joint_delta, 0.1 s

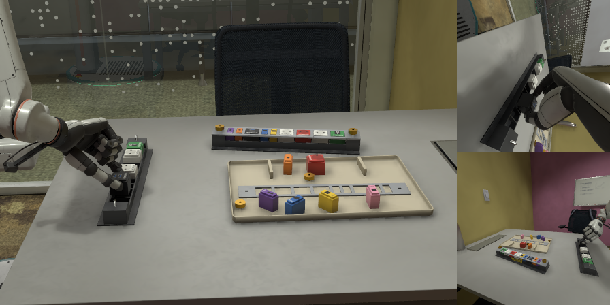R joints 64 21 128 34 80 133, 407 -249 66, 67 -6 -74, 9 100 0, 22, tips 21 37 176, 22 96 178, 9 64 89, -15 60 79, -31 60 72. Torso joints 451. Base. Camera 558 -1625 741, 8 91 -41, 100 -9 -2

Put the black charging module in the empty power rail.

R497505496499500502485t501516496i502483496r500501500l501500500
